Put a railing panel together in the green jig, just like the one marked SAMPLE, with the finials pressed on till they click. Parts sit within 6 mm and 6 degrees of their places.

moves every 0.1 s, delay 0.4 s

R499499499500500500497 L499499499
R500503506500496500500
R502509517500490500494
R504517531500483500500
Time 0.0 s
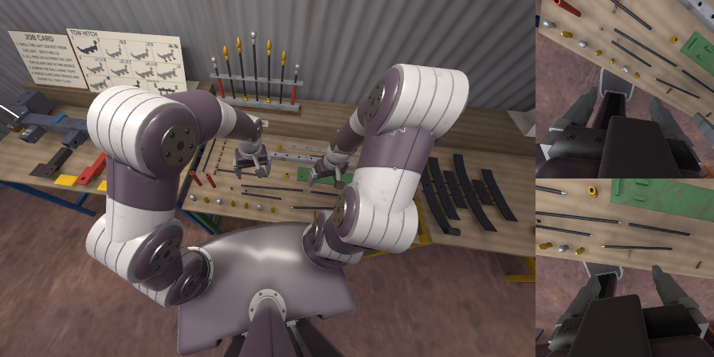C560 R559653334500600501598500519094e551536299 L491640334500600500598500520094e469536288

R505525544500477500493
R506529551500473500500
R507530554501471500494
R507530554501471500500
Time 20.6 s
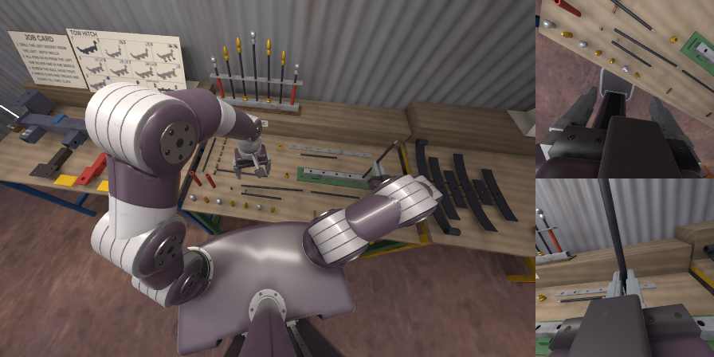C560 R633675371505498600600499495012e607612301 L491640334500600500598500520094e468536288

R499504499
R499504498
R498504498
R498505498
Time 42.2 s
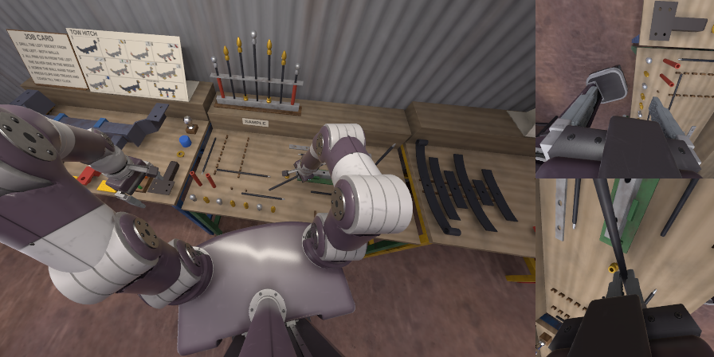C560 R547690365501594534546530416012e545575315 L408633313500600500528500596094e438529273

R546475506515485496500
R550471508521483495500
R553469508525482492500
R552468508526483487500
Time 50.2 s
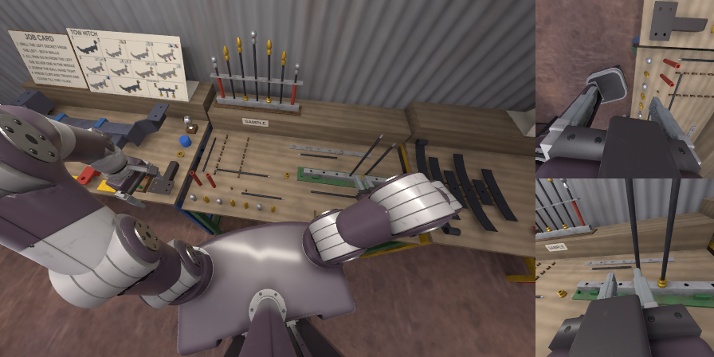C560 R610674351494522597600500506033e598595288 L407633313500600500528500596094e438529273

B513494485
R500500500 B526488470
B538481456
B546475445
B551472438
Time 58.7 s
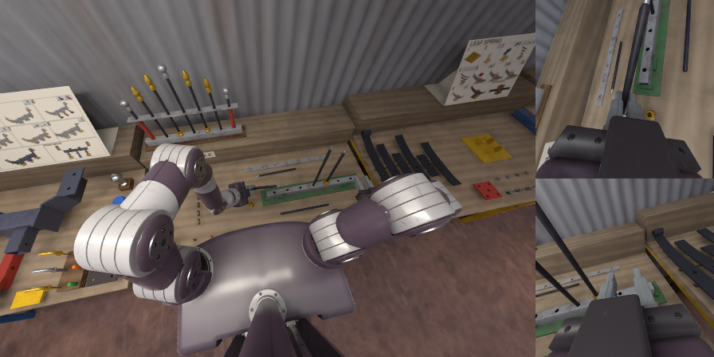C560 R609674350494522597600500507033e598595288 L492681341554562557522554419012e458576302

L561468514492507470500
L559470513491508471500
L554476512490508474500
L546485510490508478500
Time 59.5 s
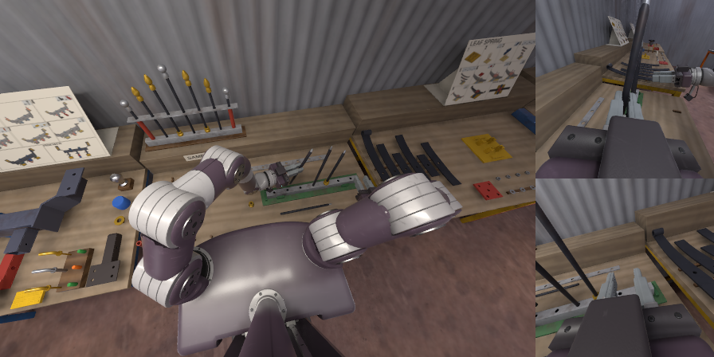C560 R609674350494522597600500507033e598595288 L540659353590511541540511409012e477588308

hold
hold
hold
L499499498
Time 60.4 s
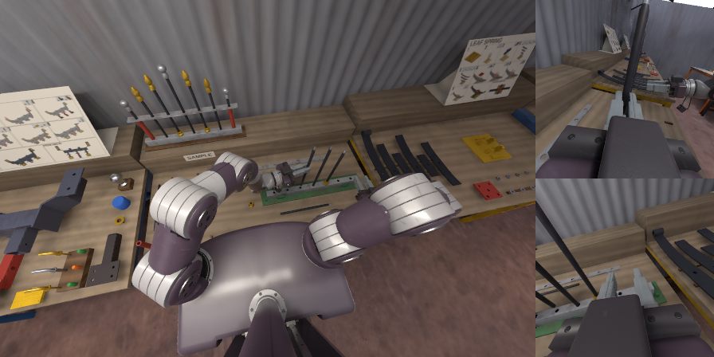C560 R609674350494522597600500507033e598595288 L548661355594500535535500406012e481598311

L498501495501500499500
L498501495
L499502498
L500503500
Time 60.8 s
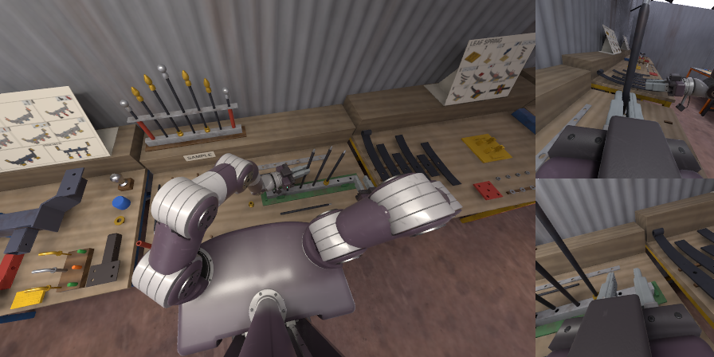C560 R609674350494522597600500507033e598595288 L548662353594499535535500406012e481599310

L500504501
L500504501
L500503502
L500503501
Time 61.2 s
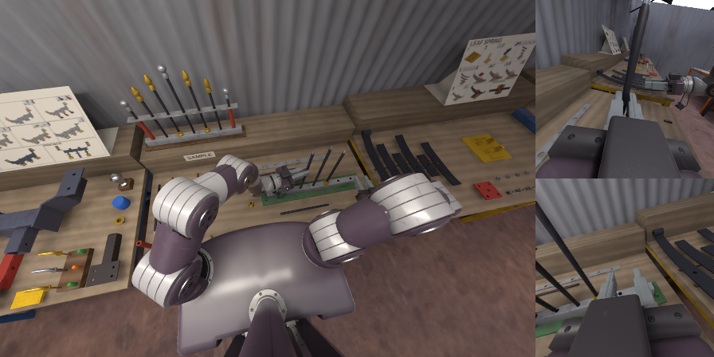C560 R609674350494522597600500507033e598595288 L548664353594498535535501406012e481600310

L499505500
L499507500
L500499500500500500500
hold
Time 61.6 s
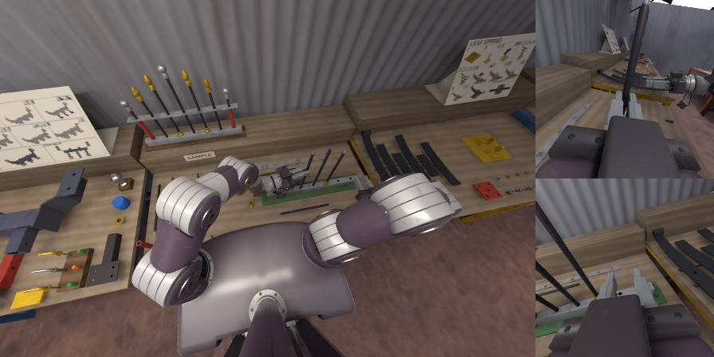C560 R609674350494522597600500507033e598595288 L548665354594498535535500406012e482602311

hold
hold
hold
hold
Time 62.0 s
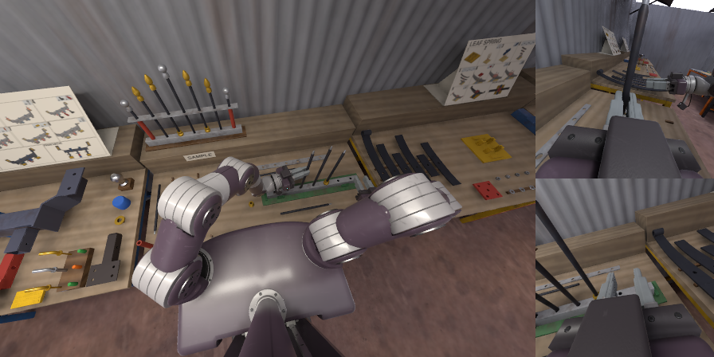C560 R609675350494522597600500507033e598595288 L548665354594497535535501406012e482603311

L499493500
L499487500
L500484502
L501487504
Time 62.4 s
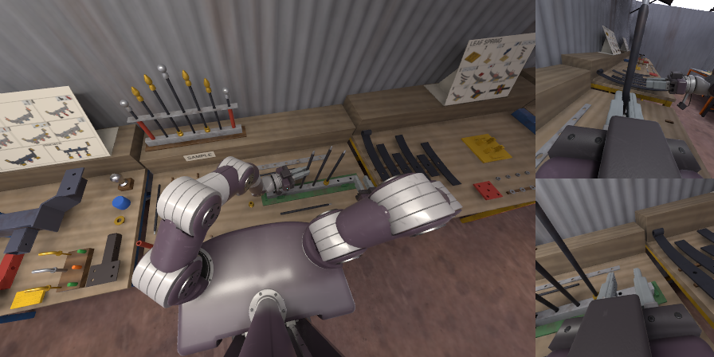C560 R609674350494522597600500507033e598595288 L548665354594497535535501406012e482603311

L500492503
hold
hold
hold
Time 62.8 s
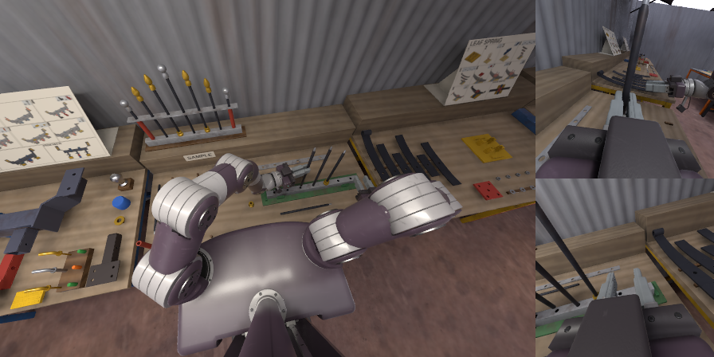C560 R609674350494522597600500507033e598595288 L548661355594498535535500406012e481599311

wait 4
L499499498
L498501497
L498502496
L498503496
L498503497499500500500
L498503497
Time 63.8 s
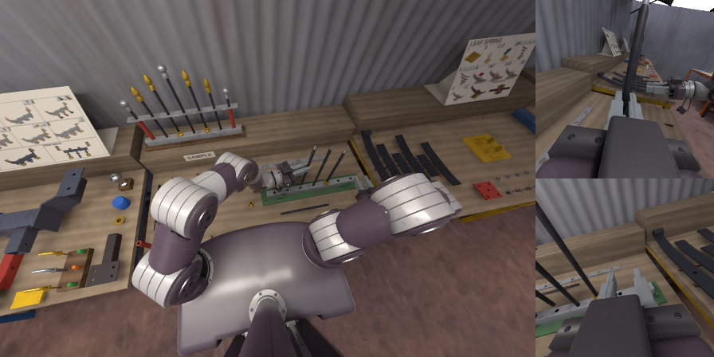C560 R609674350494522597600500507033e598595288 L548660355594498535535501406012e481598311

L498503496
L498503496
L498503497
L499504500
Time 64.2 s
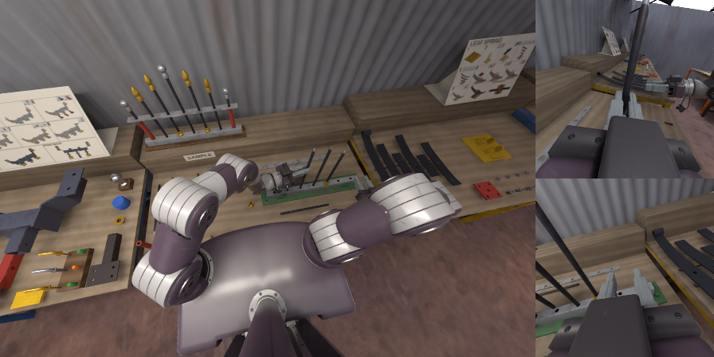C560 R609674350494522597600500507033e598595288 L548662354594498535535500406012e481599311

L500504501
L500503502
L500503501
L500503501
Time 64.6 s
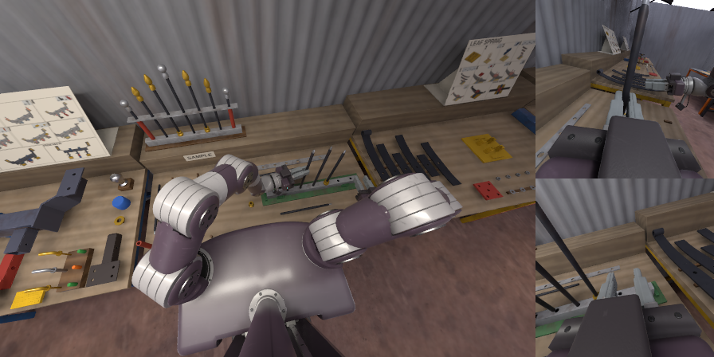C560 R609674350494522597600500507033e598595288 L547664353594498535535500406012e481601311

L500504500
L499504500
L499504500
L499504499
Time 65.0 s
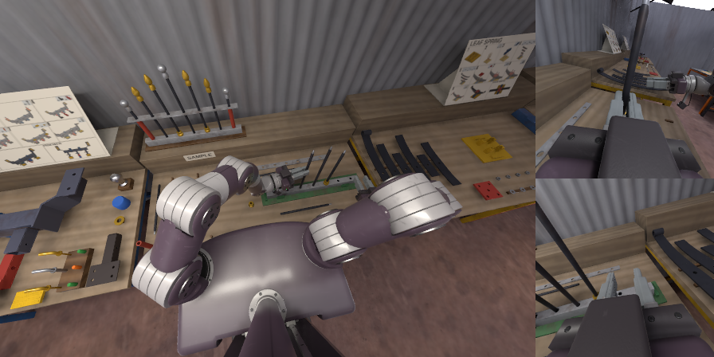C560 R609674350494522597600500507033e598595288 L548666354594498535535500406012e481603311

L498503498
L498502497
L498503497
L499505498
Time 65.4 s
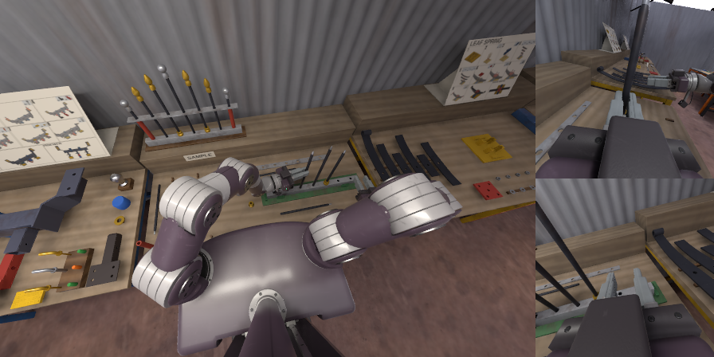C560 R609674350494522597600500507033e598595288 L548668354594499535535499406012e481605312

L499505499
L499504499
L499504499
L499504499
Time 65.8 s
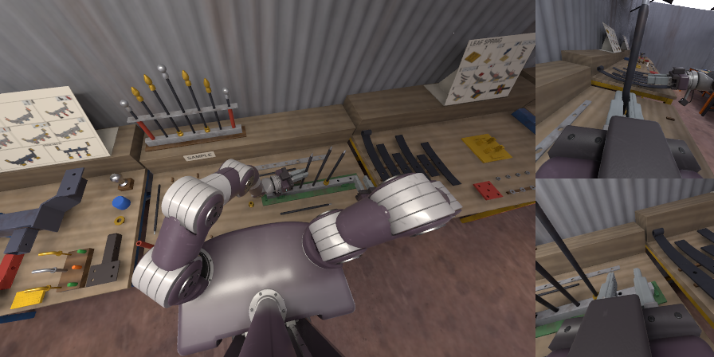C560 R609674350494522597600500507033e598595288 L547670354594498535535500406012e481607311

L499504499
L499505499
L499505498
L499504499
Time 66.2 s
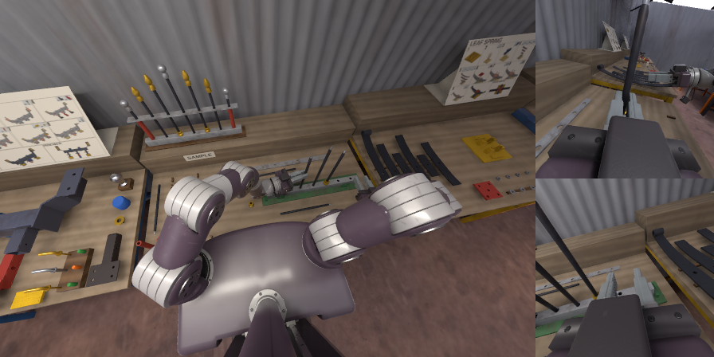C560 R609674350494522597600500507033e598595288 L548672354594498535535500406012e481610312

L499506499
L499508499
L499499499
hold
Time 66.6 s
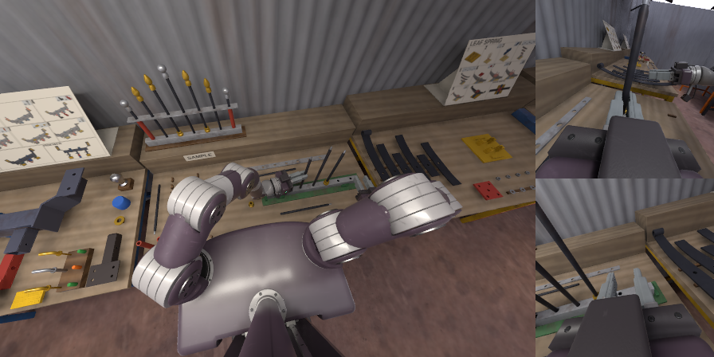C560 R609674350494522597600500507033e598595288 L548674354594498535535500406012e482612312

hold
hold
hold
hold
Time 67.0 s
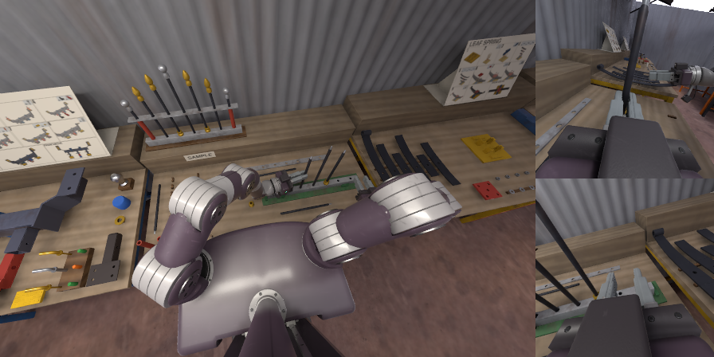C560 R609674350494522597600500507033e598595289 L548675354594497535535500406012e482612312

L499499498499500501521
hold
hold
L499499499500500500500
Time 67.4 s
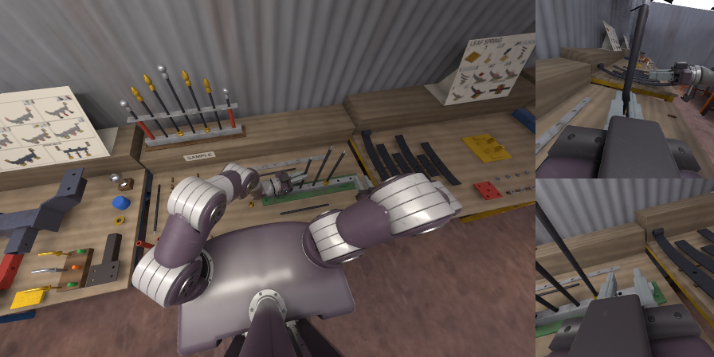C560 R609674350494522597600500507033e598595288 L548674354594498535535500406012e482612312

hold
hold
R500498502492502497500 L488500496500498500500
R500497504484505494500 L474500491500495501500
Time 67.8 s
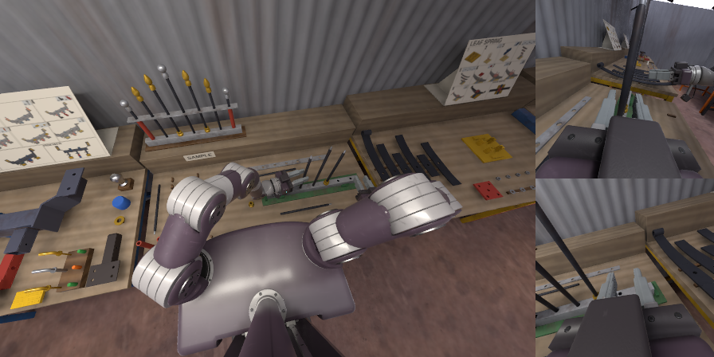C560 R609674350494522597600500507033e598595288 L548674354594499535535499406033e482611312

R499495504480505492500 L460499488499492504500
R499494504479504491500 L451500487497488508500
R500494504475503488500 L444501487493484515500
R502493504471503484500 L440502487490481521500
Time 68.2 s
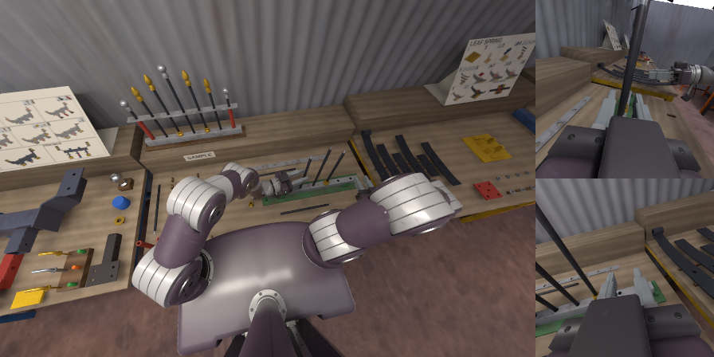C560 R609675351495526596600499505033e596593289 L546675353593499536536499407033e480611312

R502491504470502481500 L437502486488480523500
R501490504472501480500 L438502486488481523500
R500490504479500484500 L451501488490485518500
R499491504486499489500 L465501491493489513500
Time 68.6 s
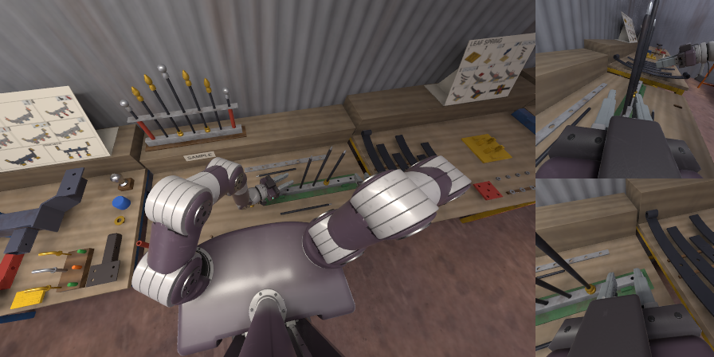C560 R610673353507554584599485501033e587576294 L526675348585513551552500414033e473600310

R501492504490499492500e484499498 L473501493494491511500
R502492504491499491500e484501497 L474501494494492510500
R499490505492498492500 L471500493494492510500
R491480515492493496500 L461500490492489513500
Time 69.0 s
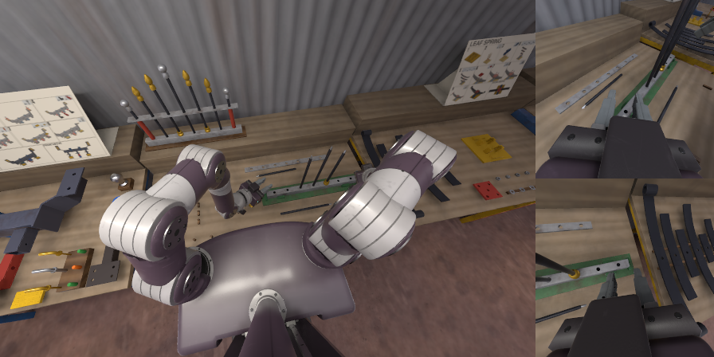C560 R611669355526577558592462509033e572565298 L503676343561545566571507430033e467581305

R487466526492489499500 L450499487490486517500
R484458532491485501500 L442500485487483518500
R479456535490482501500 L437499483484481516500
R471456534489480501500 L436499481481479511500
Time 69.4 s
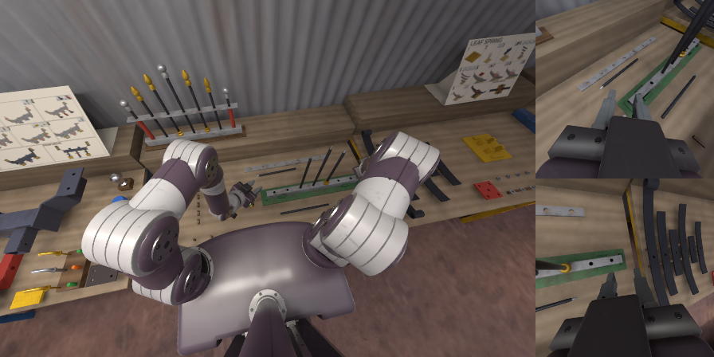C560 R611667357535580548587453516033e563565295 L492676340547557567577511437033e464573302

R463457530488478501500 L435499479480478506500
R454463522487475501500 L435498478480476502500
R446471514486473500503 L436498478480475499500
R441486509487472500500 L437497478481474497500
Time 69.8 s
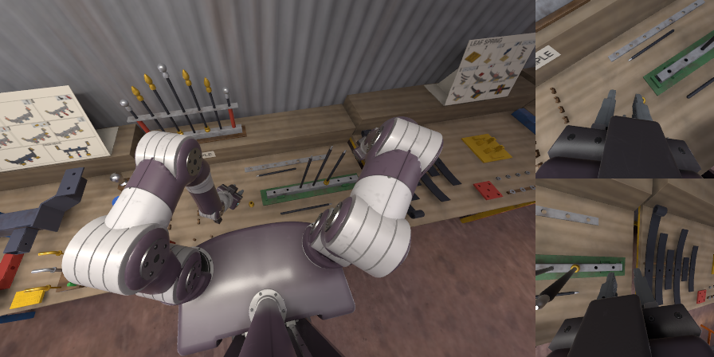C560 R604650370526587543580456540033e561557299 L468676334515578561586521453033e459562297

R440504506487472501500 L438497477481474496500
R443522504488473501500 L440496477481475495500
R448535504490476500500e493506514 L443496479482476494500e466500493
R453544504492479500500e493506515 L450496482485481493500e471504490
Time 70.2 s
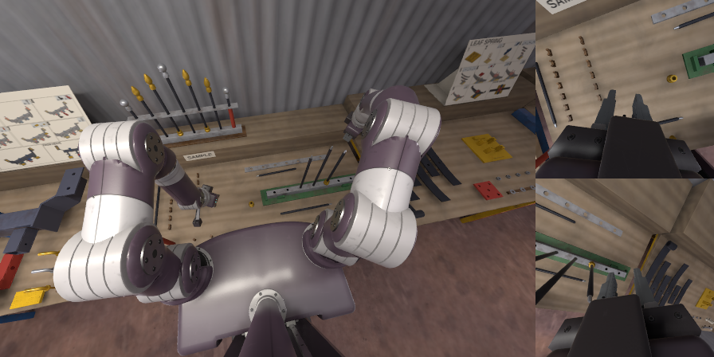C560 R585635379513594532560467573033e556551303 L442675325496592538597513478033e445553294

R458548502493482500500 L461495486491486494500
R462551502494484500500 L478497489494492498500
R466554502495485500500 L491498495497496500500
R468555503496486500500 L498499499
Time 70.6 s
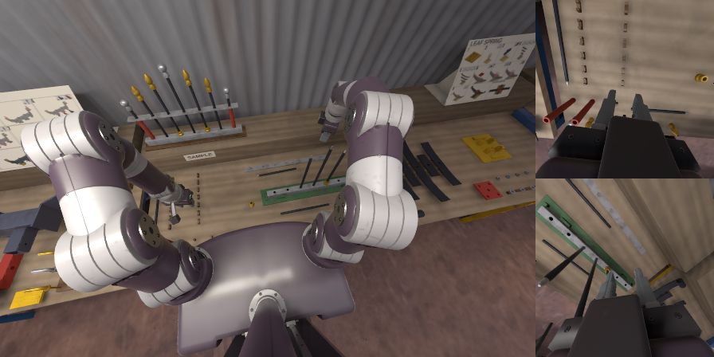C560 R561642382503598518527481594036e551553311 L418674316495599510599504511033e431551293

R469556502496486500500
R470555502497487500500e482532533 Le500501500
R471554501497488500500
R475546501498490500500
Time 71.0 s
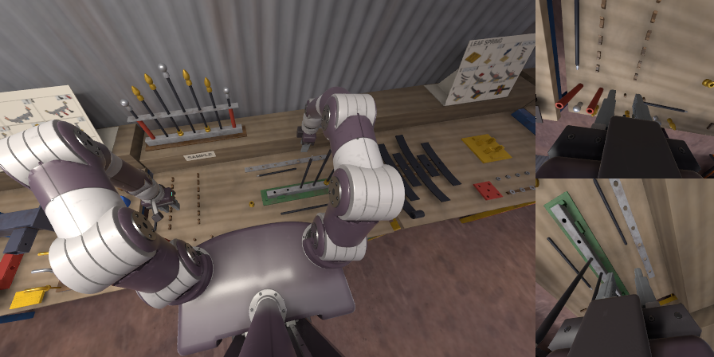C560 R545663383501600509503491600036e545564324 L408673313500600500597499525033e424552290

R482535501499493500500
R491520500500496500500
R497508499
hold
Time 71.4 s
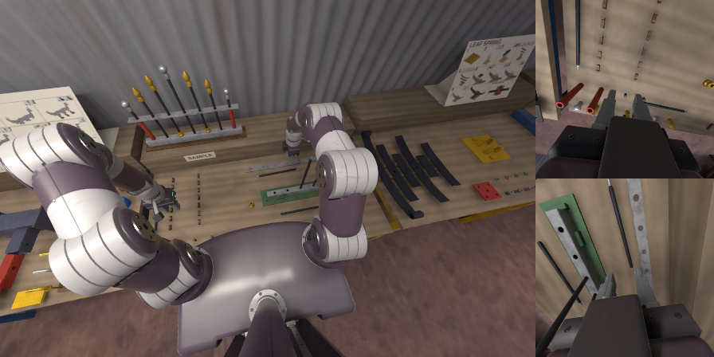C560 R531687384500600501484499599036e537580336 L407675313500600500597500525033e424553290

hold
hold
R501500500
hold
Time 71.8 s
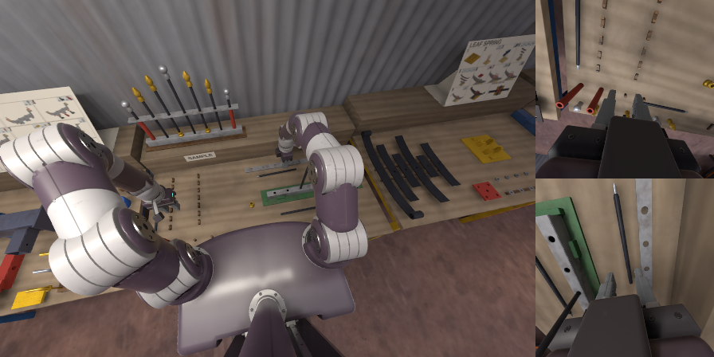C560 R526697385500600499477501597036e534589339 L408675312500600500597500525033e424553290

L502499500
hold
hold
hold
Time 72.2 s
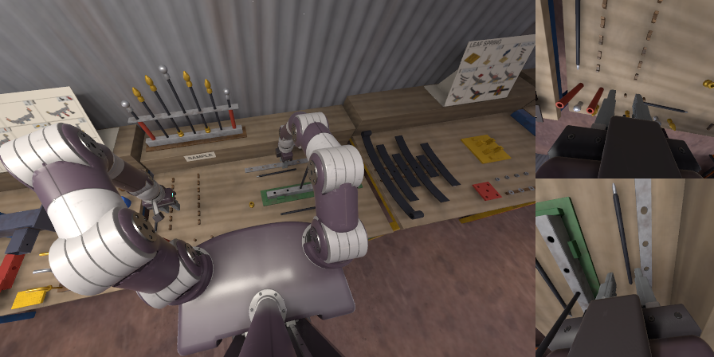C560 R526697385500600500477500597036e534589339 L408675312500600500597500525033e424553290

L497502501500493500500
L492504502500484500500
L488506503500476500500
L485507505500470500500
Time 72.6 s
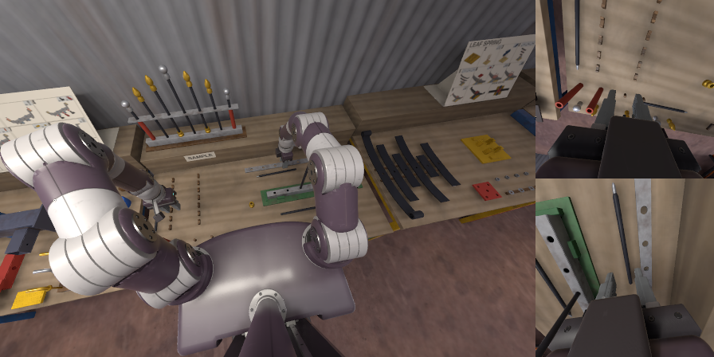C560 R526697385500600500477500597036e534589339 L408675313500600500597500525033e425553290

L483508505500467500500
L482508505500465500500
L482508505501465500500
L482508506501465501500
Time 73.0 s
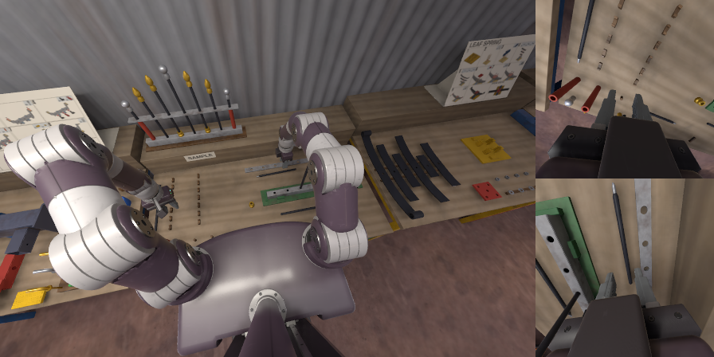C560 R526697385500600500477500597036e534589339 L404677314500600500587500549033e422555291

L482508506500465501500
L482508506500465500500
L482508506501465500500
L482509506501464501503
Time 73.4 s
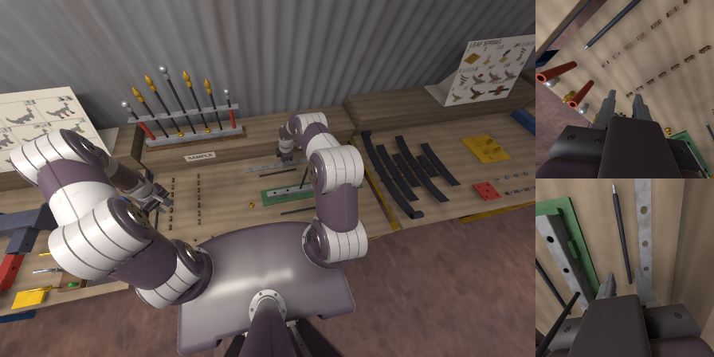C560 R526697385500600500477500597036e534589339 L396681317501600500551500586033e417560294

L481508506500464501500
L481508506500465500500
L482508506500465500500
L482509506501465501500
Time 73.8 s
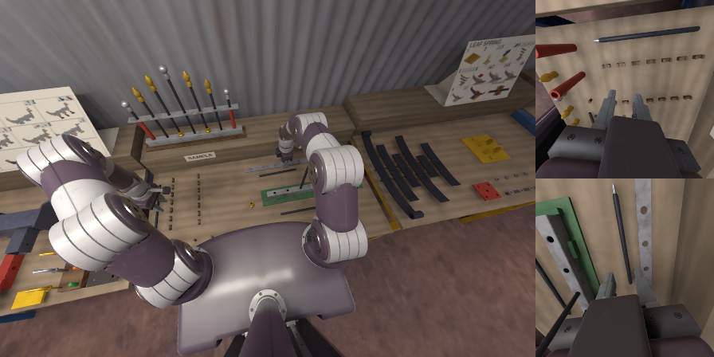C560 R526697385500600500477500597036e534589339 L389685319501600500508500600033e412566295

L482509506501465501500
L482508506500465501500
L482508506500465501500
L481508506500465501500
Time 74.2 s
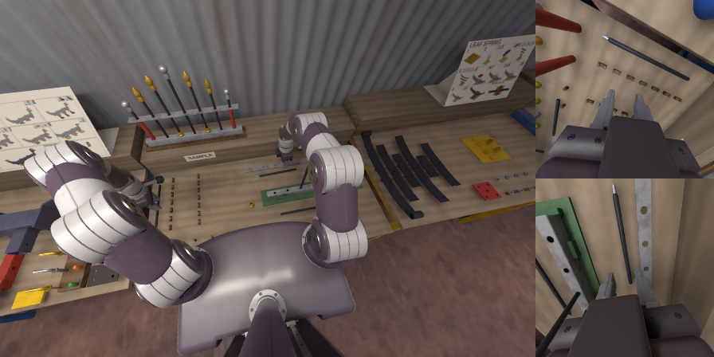C560 R526697385500600500477500597036e534589339 L380689323501600500451501587036e407572297

L481509506501464500500
L482509506501465500500
L482508506500466501500
L484507505500469501500
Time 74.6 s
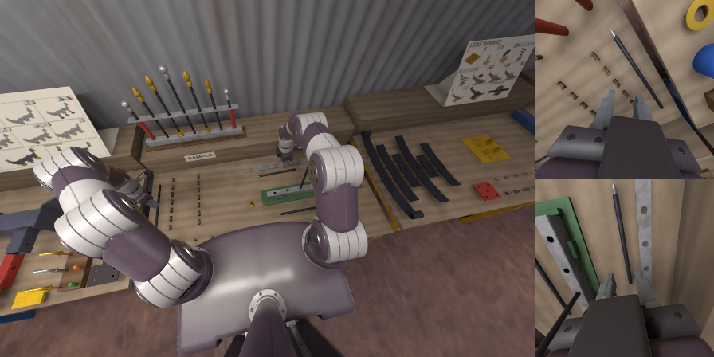C560 R526697385500600500477500597036e534589339 L372693325500600500414500551036e402578298

L487505504501475501500
L491503503501482501500
L496501501500490501500
hold
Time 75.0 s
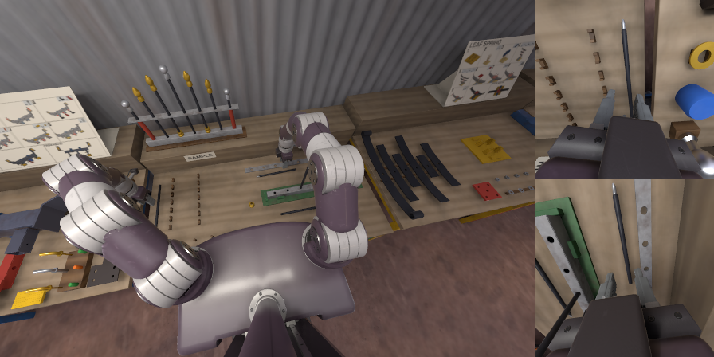C560 R526697385500600500477500597036e534589339 L365697328501600500400501509036e398585299

hold
L501499499
hold
hold
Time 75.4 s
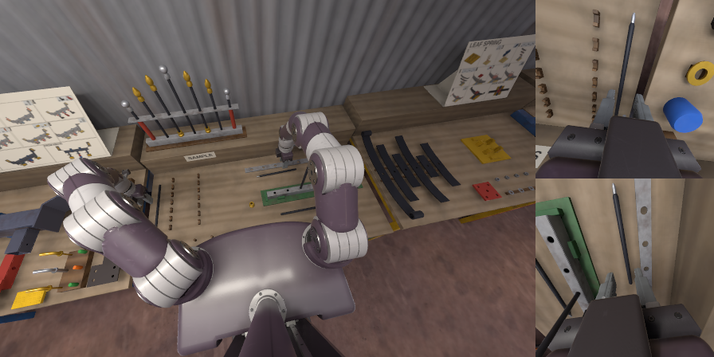C560 R526697385500600500477500597036e534589339 L361699329500600500402500480036e396590300

L502513501
L504528503500499500500
L505534503
L504530503
L503525501
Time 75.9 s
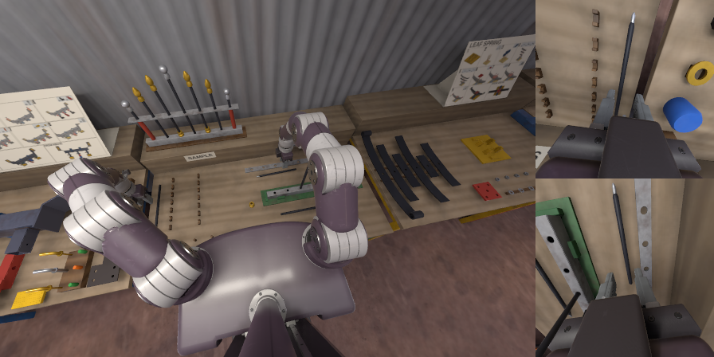C560 R526697385500600500477500597036e534589339 L361700330500600500402500481036e396590300

L503519500
L502514499
L501510500
L501507499
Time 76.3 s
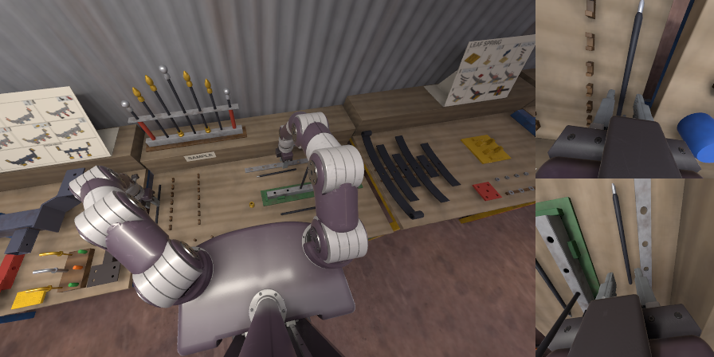C560 R526697385500600500477500597036e534589338 L362713331500600500402500480036e396601301

L501504500
L500503500
L500502500
L501501499
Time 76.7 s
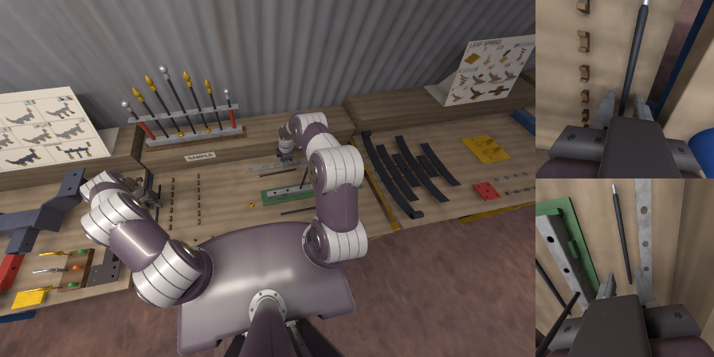C560 R526697385500600500477500597036e534589339 L362720331500600500402500480036e396608302

hold
hold
hold
hold
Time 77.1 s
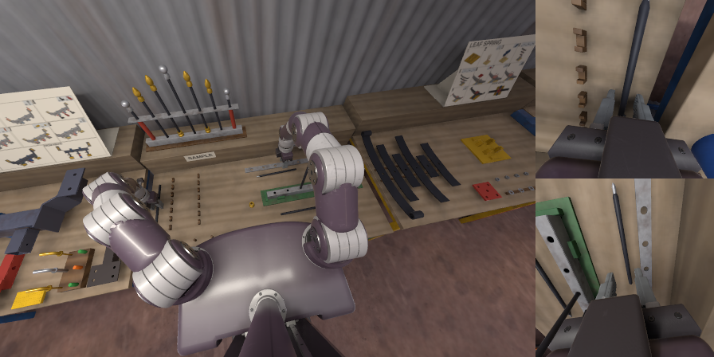C560 R526697385500600500477500597036e534589339 L362721331500600500402500480036e396610302

hold
L501498499
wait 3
L501499499500500500465
hold
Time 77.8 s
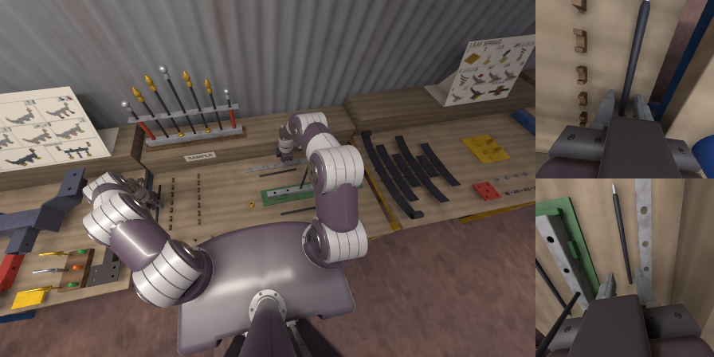C560 R526697385500600500477500597036e534589339 L362721331500600500402500480036e396610302

hold
hold
hold
hold
L501486499
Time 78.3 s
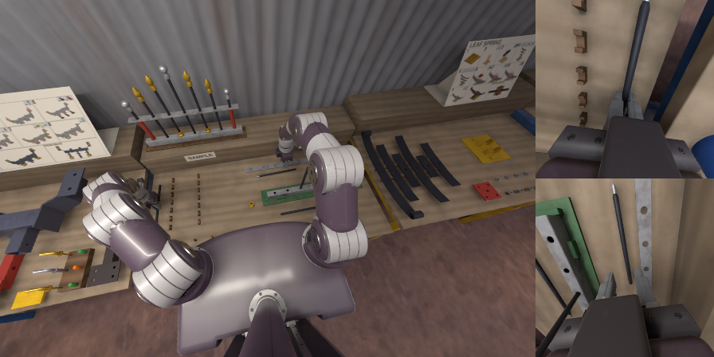C560 R526697385500600500477500597036e534589339 L362721331500600500402500480011e396610302

L502475499501501500500
L507470502502507502500
L515473503503514504500
L524477504504523507500
L529483505505529509500
L532487506506532510500
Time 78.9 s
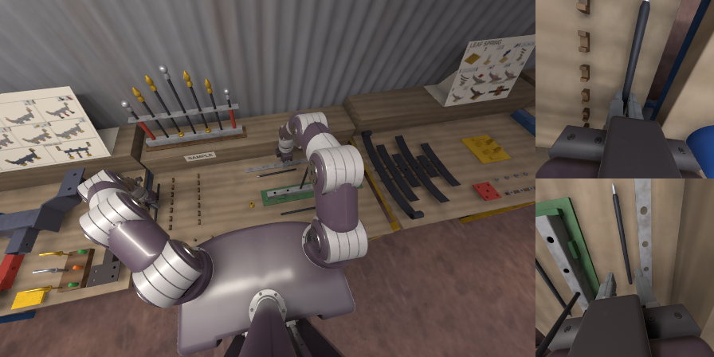C560 R526697385500600500477500597036e534589338 L363717331500600501402500480011e396605302

L533489507505533510500
L533490506504533511500
L533490507505532512500
L533490507505532513500
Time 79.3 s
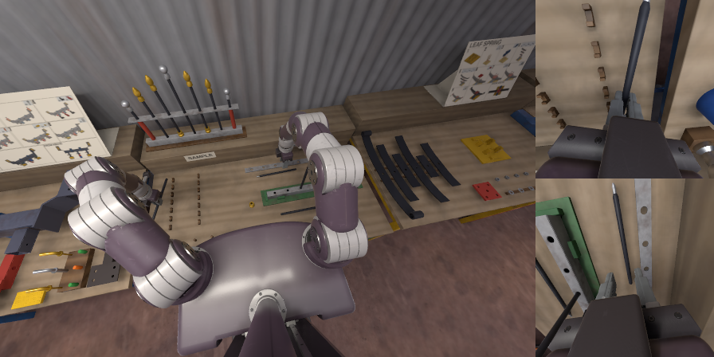C560 R526697385500600500477500597036e534589339 L371708333491599508401490511012e402591303

L534490507504532513500
L533490507504531514500
L533490507504531515500
L533490507504531515500
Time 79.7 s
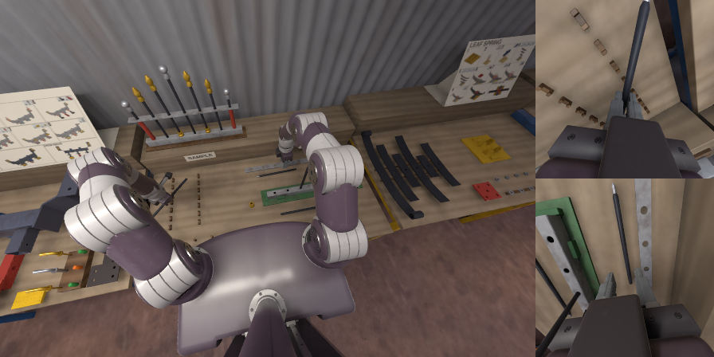C560 R526697385500600500477500597036e534589339 L383705335483596520417475550012e411584303

L533490507504531515500
L534490507504530516500
L535490507504530517500
L537490507505530517500
